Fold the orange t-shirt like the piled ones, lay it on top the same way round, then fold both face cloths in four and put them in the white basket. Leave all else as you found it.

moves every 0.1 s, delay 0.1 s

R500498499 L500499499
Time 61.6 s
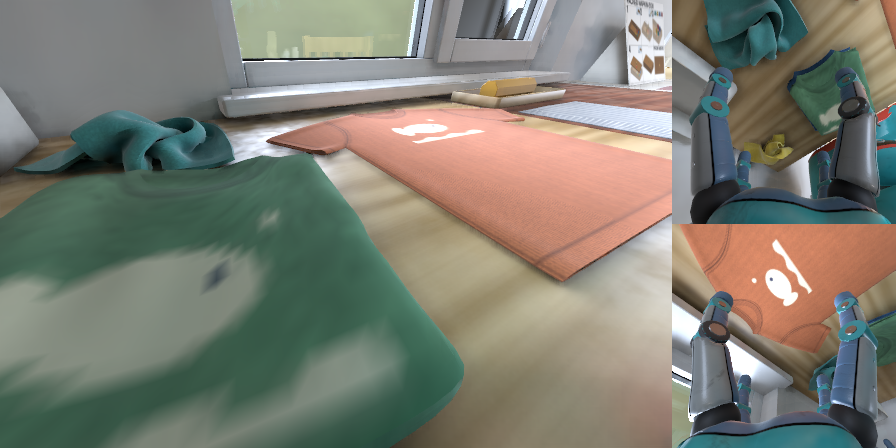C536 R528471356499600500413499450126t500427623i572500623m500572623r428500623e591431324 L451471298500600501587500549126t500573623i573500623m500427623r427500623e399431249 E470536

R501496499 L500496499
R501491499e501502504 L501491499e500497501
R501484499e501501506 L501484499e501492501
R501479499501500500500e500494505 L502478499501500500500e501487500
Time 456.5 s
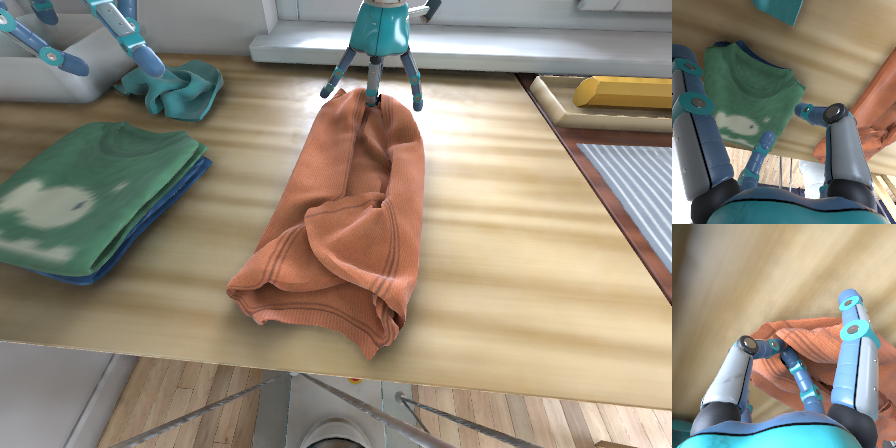C556 R516555351500600501477501403000t500492621i576500622m500505619r418500619e565489299 L445524317500600500558500581036t500525623i596500609m500476623r407500611e381455287 E500556

hold
hold
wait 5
R500499501t500523482i501500499m500471473r496500498
R500500503t500513491i509500495m500483487r493500495
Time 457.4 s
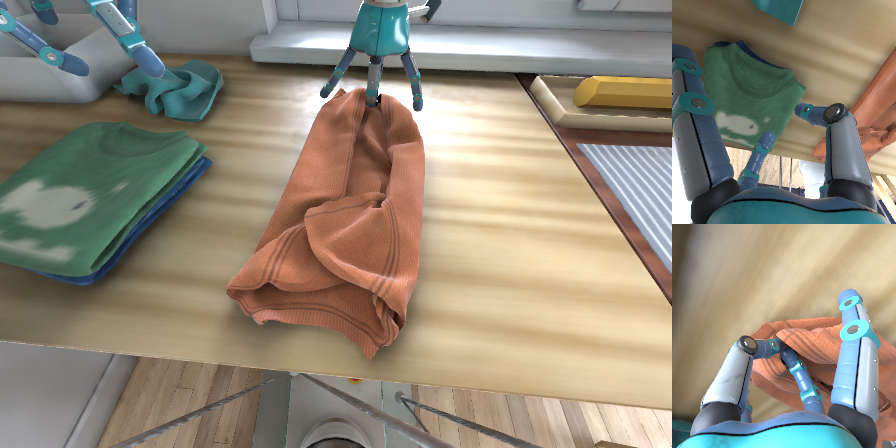C556 R516555351500600501477501403000t500492621i575500622m500505619r418500619e565489299 L445524317500600500558500581036t500525623i596500609m500476623r407500611e381455287 E500556

R501500505t500494500i515500491m500506501r490500492
R502499507t500491503i516500490m500512504r492500494
R502498509t500484503i513500491m500520504r492500494
R502497510t500488502m500516503r495500495
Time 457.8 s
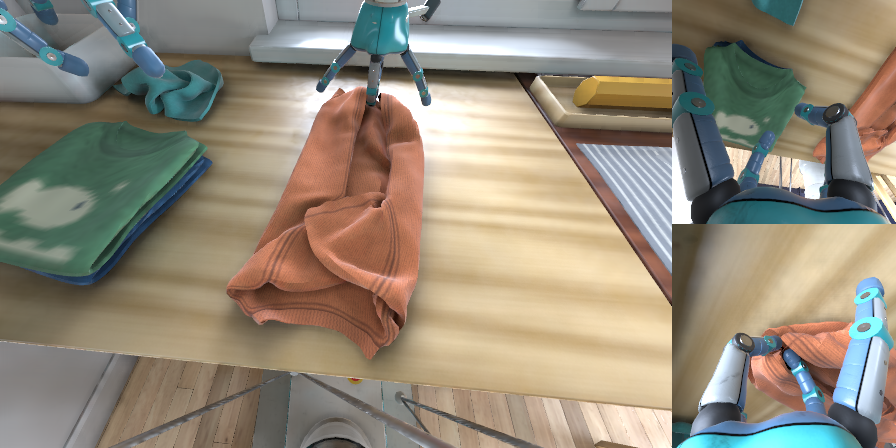C556 R517555354500600501477501403012t500486622i590500613m500511621r408500612e563488299 L445524317500600500558500581036t500525623i596500609m500476623r407500611e381455287 E500556

R502496511t500494500i504500496m500509501
R502495511t500499500m500502501r498500498
R502490508i501500499
R503486505m500499500
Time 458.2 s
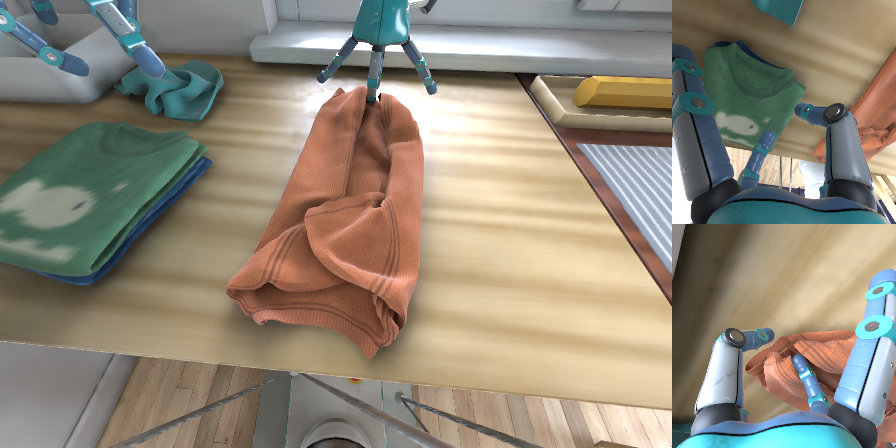C556 R518554358500600500477500403033t500477623i595500609m500523623r407500611e557486299 L445524317500600500558500581036t500525623i596500609m500476623r407500611e381455287 E500556

R502489502
Rr497500497
hold
hold
Rr498500498
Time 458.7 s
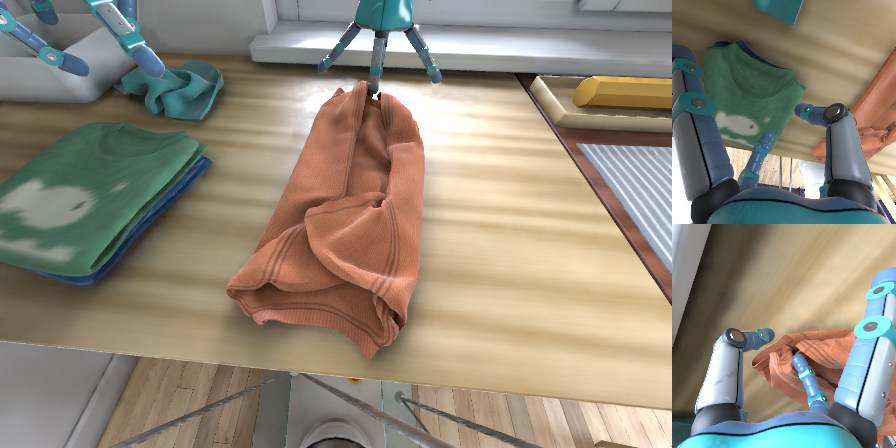C556 R518551359500600501477501403032t500477623i596500608m500522623r406500610e557484299 L445524317500600500558500581036t500525623i596500609m500476623r407500611e381455287 E500556

R501498499
R504493498500502500500
R508487497500504500500m500501500
R513482496500506500500r498500498
R518479494499507500500t500499500e530491504
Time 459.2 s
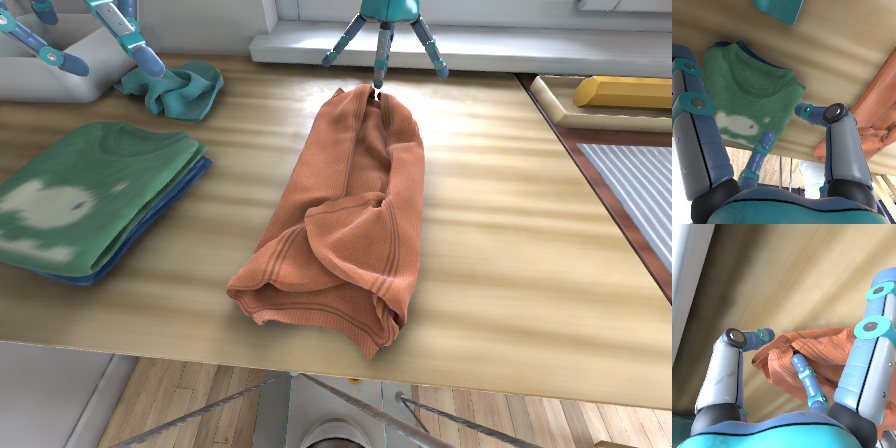C556 R521548359500600501474501404032t500477623i596500608m500523623r406500611e561484300 L445524317500600500558500581036t500525623i596500609m500476623r407500611e381455287 E500556

R523479491499509500500m500501500
R527481488500511500500r498500498
R530485485500513500500
R531487483499513500500
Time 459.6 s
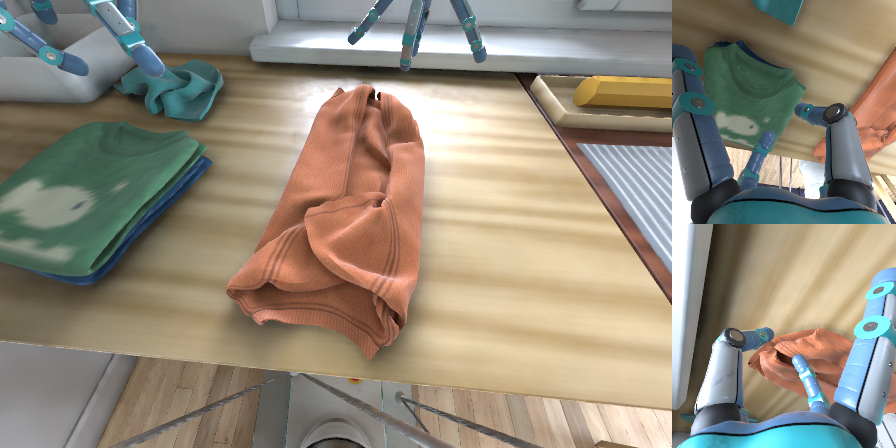C556 R531539355500600501460501409034t500476623i596500608m500524623r407500612e577481301 L445524317500600500558500581036t500525623i596500609m500476623r407500611e381455287 E500556

R529490483499512500500r498500498
R527494484500510500500
R521496486500507500500r496500496
R515497489499505500500
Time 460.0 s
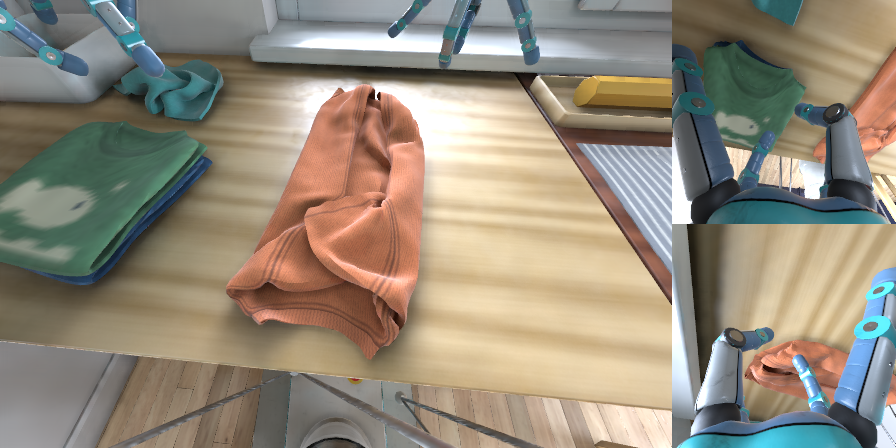C556 R543536348500600501445501417034t500476623i596500608m500524623r409500613e593481297 L445524317500600500558500581036t500525623i596500609m500476623r407500611e381455287 E500556

R508498494
R503499498500501500500
hold
hold
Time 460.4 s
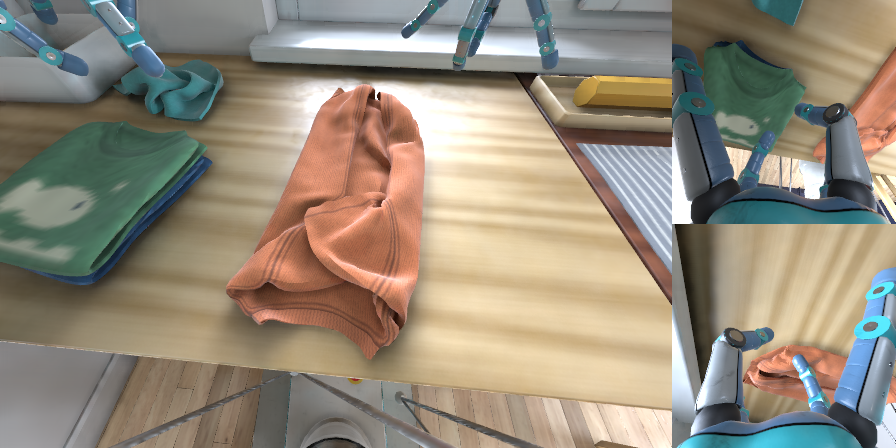C556 R546536346500600500442500419034t500476623i596500608m500524623r408500612e598481295 L445524317500600500558500581036t500525623i596500609m500476623r407500611e381455287 E500556

R495499501500498500500t500499500m500501500
R490499503499496500500t500497500m500503500
R486499505499494500500
R482500506499493500500t500497500m500504500
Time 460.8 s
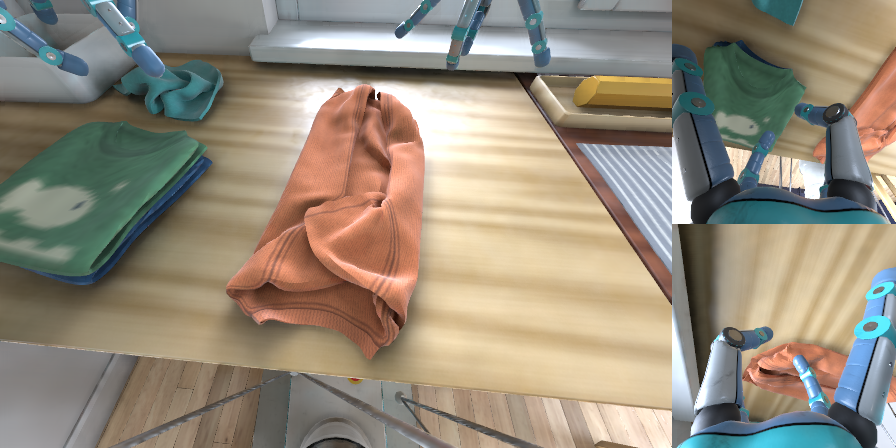C556 R543536347500600499445499416037t500474623i596500608m500525623r408500612e596481296 L445524317500600500558500581036t500525623i596500609m500476623r407500611e381455287 E500556

R478501507500491500500t500496500m500505500
R475502508500490500500
R474503508499490501500t500495500m500505500
R475503507499490501500
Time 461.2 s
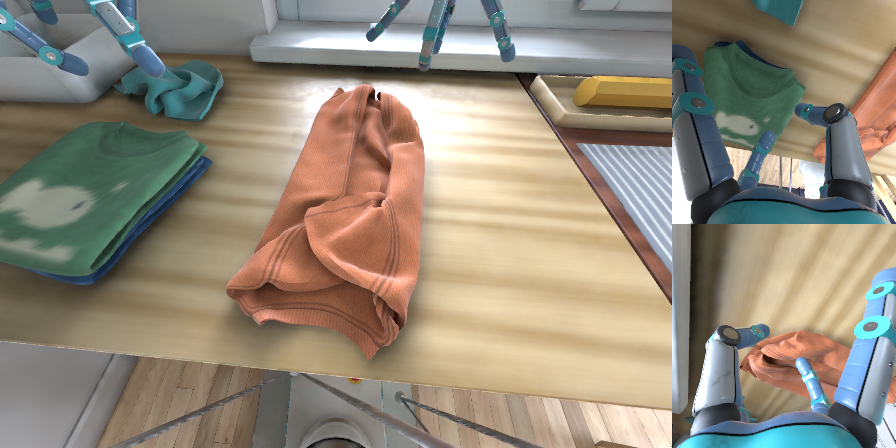C556 R533538351500600498457498410046t500470623i596500608m500530623r408500612e586481299 L445524317500600500558500581036t500525623i596500609m500476623r407500611e381455287 E500556

R476505506499490500500t500493500m500507500
R476506506499490500500t500497500m500504500
R478508505499492501500t500494500m500507500
R482508503500494501500t500497500m500504500
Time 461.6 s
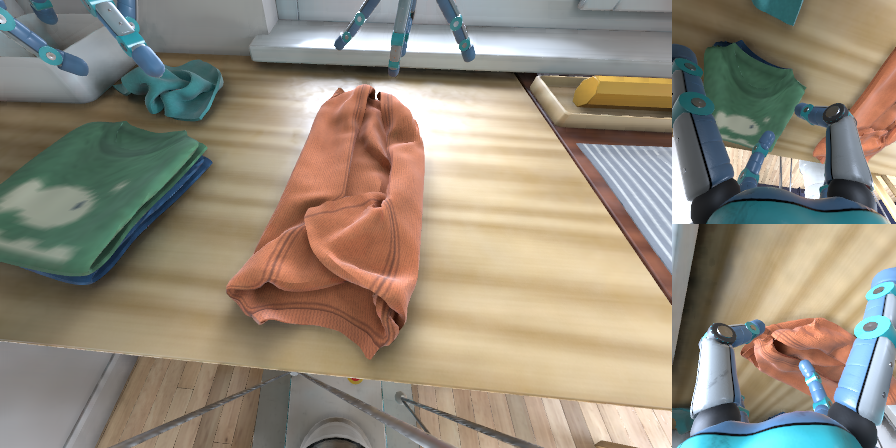C556 R523541354500600495471495404058t500464623i596500608m500536623r408500612e572481301 L445524317500600500558500581036t500525623i596500609m500476623r407500611e381455287 E500556

R487507502500495500500t500495500m500505500
R491505501500496500500
R495502500
hold
